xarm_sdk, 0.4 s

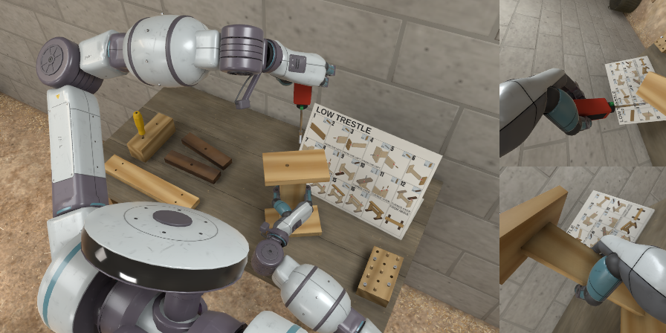R 663 55 152, 75 66 -1, 66 -75 -1, 25, tips 21 28 150, 30 81 151, 5 66 151. L 673 32 571, 66 27 -70, -39 92 -1, 35, tips 22 -29 153, 30 -84 154, 7 -85 154. Base. Camera -73 -300 1222, 53 36 -77, 51 -86 -4
right.set_servo_cartesian([663.5, 55.3, 151.8, -146.8, -89.2, 8.0])
right.set_gripper_position(181)
right.move_thumb(21.1, 27.9, 149.7)
right.move_index(29.8, 81.2, 151.4)
right.move_middle(5.3, 66.1, 150.9)
left.set_servo_cartesian([673.0, 32.5, 570.9, -178.8, 45.4, -155.9])
left.set_gripper_position(250)
left.move_thumb(22.2, -28.9, 153.2)
left.move_index(30.3, -83.9, 154.4)
left.move_middle(7.4, -84.7, 154.5)
base.move(0.0, 0.0, 0.0)

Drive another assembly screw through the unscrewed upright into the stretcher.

right.set_servo_cartesian([663.3, 55.3, 151.9, -170.2, -89.3, 31.3])
right.set_gripper_position(76)
right.move_thumb(24.8, 71.5, 135.5)
right.move_index(29.5, 64.8, 147.5)
right.move_middle(6.3, 56.6, 147.3)
left.set_servo_cartesian([617.8, 39.1, 559.3, -179.0, 45.2, -166.7])
left.set_gripper_position(141)
left.move_thumb(26.2, -80.0, 132.1)
left.move_index(29.2, -51.4, 141.5)
left.move_middle(6.9, -64.2, 146.0)
base.move(0.1, 0.0, 0.0)
